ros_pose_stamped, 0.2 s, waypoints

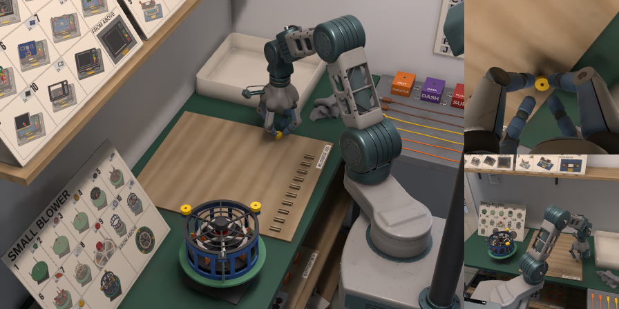R 482 -362 899, 0 0 -100, -21 -98 0, 33, tips 0 -26 157, 26 0 157, 0 26 157, -27 0 157. Base. Camera -26 1258 2218, 29 -71 -64, -93 -36 -2
pose: {position: {x: 0.4819, y: -0.3618, z: 0.8988}, orientation: {x: -0.994, y: 0.105, z: -0.002, w: 0.000}}
gripper: {position: 0.0334}
thumb: {thumb_x: 0.0000, thumb_y: -0.0262, thumb_z: 0.1575}
index: {index_x: 0.0261, index_y: 0.0000, index_z: 0.1570}
middle: {middle_x: 0.0000, middle_y: 0.0261, middle_z: 0.1569}
ring: {ring_x: -0.0267, ring_y: 0.0000, ring_z: 0.1572}
base: {forward: 0.0000, left: 0.0000, turn_left: 0.000}

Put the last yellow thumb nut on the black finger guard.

pose: {position: {x: 0.4838, y: -0.3621, z: 0.8922}, orientation: {x: -0.992, y: 0.125, z: 0.002, w: 0.000}}
gripper: {position: 0.0338}
thumb: {thumb_x: 0.0000, thumb_y: -0.0265, thumb_z: 0.1575}
index: {index_x: 0.0264, index_y: 0.0000, index_z: 0.1571}
middle: {middle_x: 0.0000, middle_y: 0.0265, middle_z: 0.1570}
ring: {ring_x: -0.0268, ring_y: 0.0000, ring_z: 0.1572}
